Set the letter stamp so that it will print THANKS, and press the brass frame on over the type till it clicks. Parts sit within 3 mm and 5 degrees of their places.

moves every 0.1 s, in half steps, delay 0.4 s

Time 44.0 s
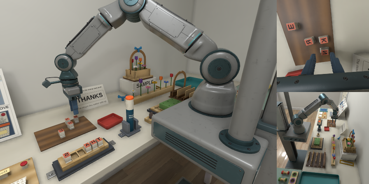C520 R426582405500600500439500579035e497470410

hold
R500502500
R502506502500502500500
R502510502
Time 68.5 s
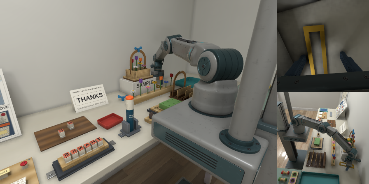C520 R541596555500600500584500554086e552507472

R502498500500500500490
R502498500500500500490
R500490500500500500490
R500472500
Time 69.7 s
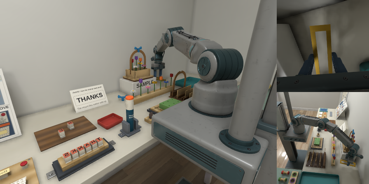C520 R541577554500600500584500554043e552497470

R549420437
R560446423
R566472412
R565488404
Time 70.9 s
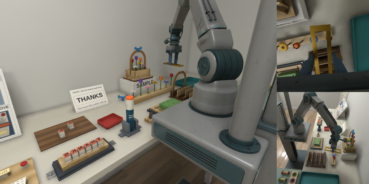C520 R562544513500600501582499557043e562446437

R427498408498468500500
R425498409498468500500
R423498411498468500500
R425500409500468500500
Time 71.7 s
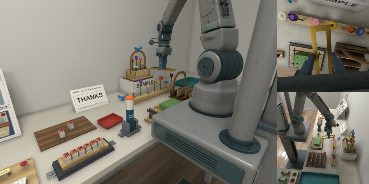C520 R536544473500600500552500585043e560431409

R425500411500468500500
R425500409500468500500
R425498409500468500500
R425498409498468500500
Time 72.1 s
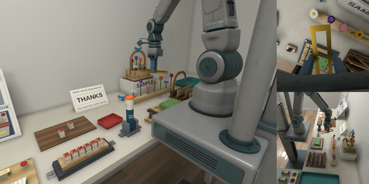C520 R522544457500600500535500594043e559429400

R425498411498468500500
R423500411498468500500
R423500411500470500500
R423500409500470502500
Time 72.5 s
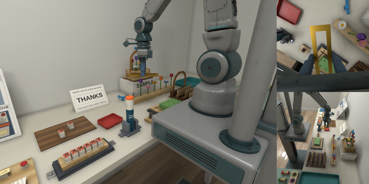C520 R505544436501600501510499600043e558428394

R425498409500468502500
R425498409498468500500
R425500409498468500500
R429506408500468500500
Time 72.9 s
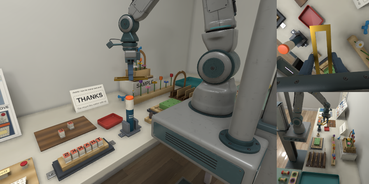C520 R490544417501600500488500599043e553429392

R434512405500468502500
R440518402500468502500
R446528401498470500500
R454538399498470500500
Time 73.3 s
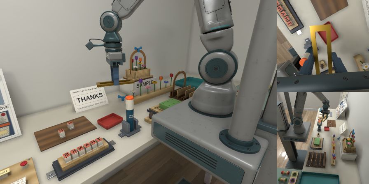C520 R477545401501600500468500595043e545431393

R464546399500474500500
R474552399500478500500
R480562406500484500500
R483574416498490500500
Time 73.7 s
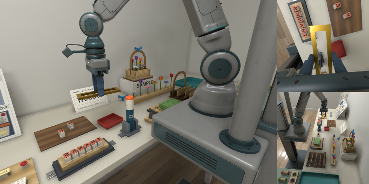C520 R463550378501600500445500584043e533435392

R487584433
R493592456
R496584480
R499560496
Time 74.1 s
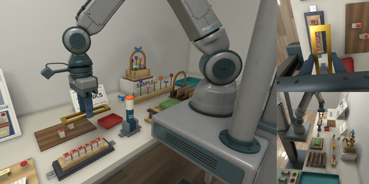C520 R458562358501600500434500575043e518442387

R500532500
R502512502
hold
hold
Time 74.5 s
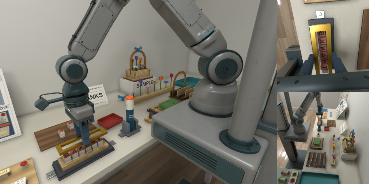C520 R456578350501600500433501574043e505452381

hold
R500500500
R498502498500498500500
R498506498
R498508498
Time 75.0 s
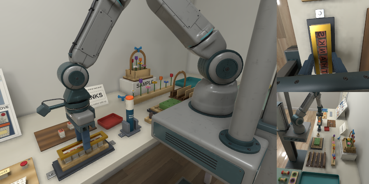C520 R456582350500600500433500575043e503455380

R500510500
R500510500
R500510500
R500510500
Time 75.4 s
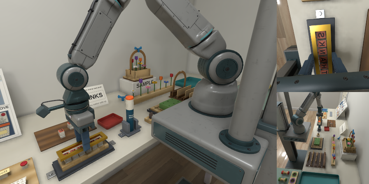C520 R456584350501600500433500574043e502455380

R500510502
R502510502
R502510500
R502510500
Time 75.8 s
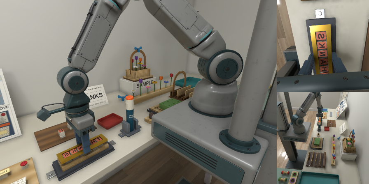C520 R456586350500600500433500574043e501457380

R500510500
R500514500
R500520500
R500524500
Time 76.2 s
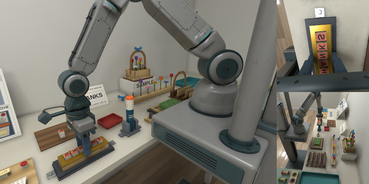C520 R456588350500600500433500574043e500458379

R500530500
R502534500
R500534500
hold
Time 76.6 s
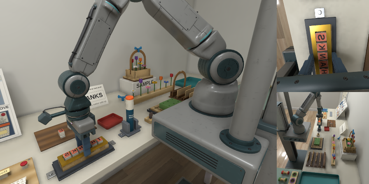C520 R456588350500600500433500574043e499458378

R498500500
hold
hold
hold
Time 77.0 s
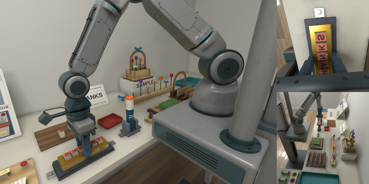C520 R456589350500600500433500574044e499459379

R500500500
hold
R502498500
R502494500
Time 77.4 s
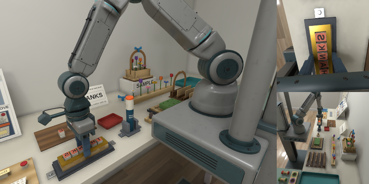C520 R456589350501600500433501574043e499459379

R502492500
hold
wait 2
R500500500
R500504500
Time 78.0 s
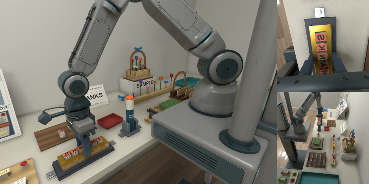C520 R456589350500600500433500574043e500458379

hold
R500502500500500500519
hold
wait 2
R502496500
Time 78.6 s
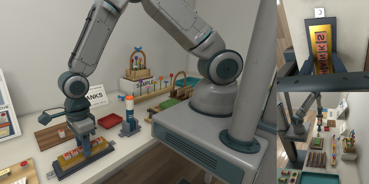C520 R456589350500600500433500574043e499459379

R502482500
R502462500
R500432502
R500406502
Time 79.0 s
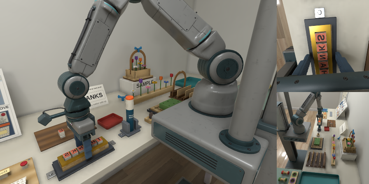C520 R456589350500600500433500574062e499459379

R500392502
R502398500
R500422500
R500450500
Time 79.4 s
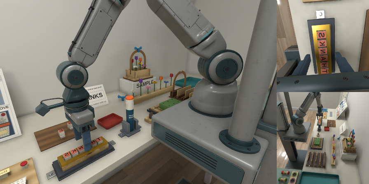C520 R456582350500600500433500574062e503455380

R500476500
R500492500
hold
hold
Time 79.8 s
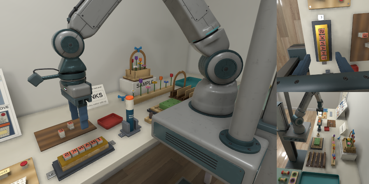C520 R456561350500600500433500574062e514445383

hold
hold
hold
hold
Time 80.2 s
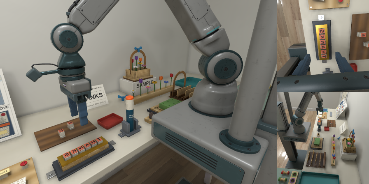C520 R456559350500600500433501574062e516444383

hold
hold
hold
hold
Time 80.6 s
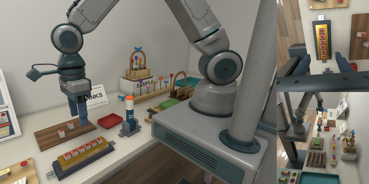C520 R456559350500600500433501574062e516444383

hold
hold
hold
hold
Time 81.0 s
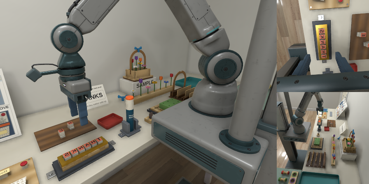C520 R456559350500600500433501574062e516444383

done
